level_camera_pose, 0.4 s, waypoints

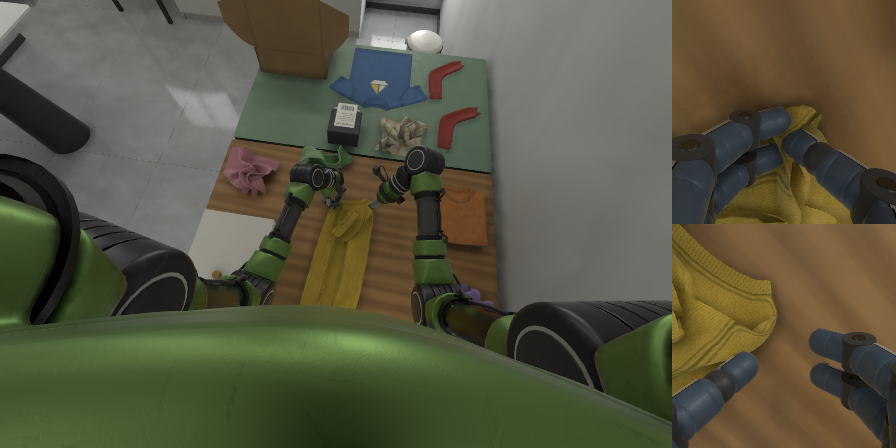R 149 780 389, -8 96 26, 75 -11 65, 30, tips 0 -24 146, 12 23 147, -12 23 147. L -1 850 412, 12 99 -7, 72 -4 69, 0, tips 0 6 145, 12 -5 147, -12 -5 146. Base. Camera 871, 0 93 36, 100 0 0
R537695347492596526575489565030t500500500i500500500m500500500 L500713353512599493572496569000t500500500i500500500m500500500 B500500500

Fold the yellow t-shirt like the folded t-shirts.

R530701348490599510575501567031 L500712353532594489570485569000t500470480i500526485m500523487
